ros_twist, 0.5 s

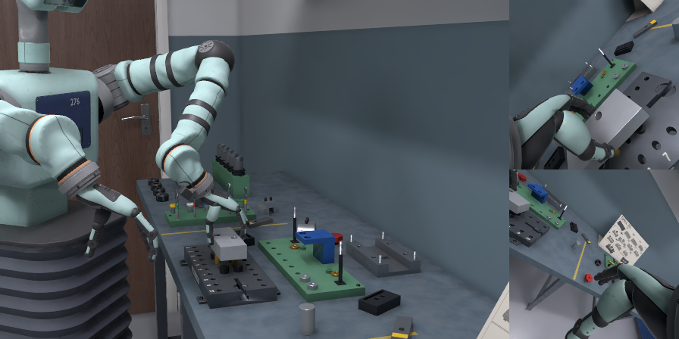R 424 -330 186, 0 0 -100, 97 26 0, 81, tips 13 -10 103, 18 89 104, 3 90 105. L 435 61 89, 0 0 -100, -81 -58 0, 50, tips 13 -7 105, 20 -70 106, 5 -70 105. Base. Camera 928 -1108 500, -34 92 -20, 94 34 -1

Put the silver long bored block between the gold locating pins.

right_twist: {linear: {x: 0.000, y: 0.000, z: 0.000}, angular: {x: 0.00, y: 0.00, z: 0.00}}
right_gripper: {position: 0.081}
right_thumb: {thumb_x: 0.000, thumb_y: 0.000, thumb_z: 0.000}
right_index: {index_x: 0.000, index_y: 0.000, index_z: 0.000}
right_middle: {middle_x: 0.000, middle_y: 0.000, middle_z: 0.000}
left_twist: {linear: {x: 0.000, y: 0.000, z: -0.022}, angular: {x: 0.01, y: 0.00, z: -0.02}}
left_gripper: {position: 0.034}
left_thumb: {thumb_x: 0.000, thumb_y: 0.000, thumb_z: 0.000}
left_index: {index_x: 0.000, index_y: 0.000, index_z: 0.000}
left_middle: {middle_x: 0.000, middle_y: 0.000, middle_z: 0.000}
cmd_vel: {linear: {x: 0.000, y: 0.000}, angular: {z: 0.000}}
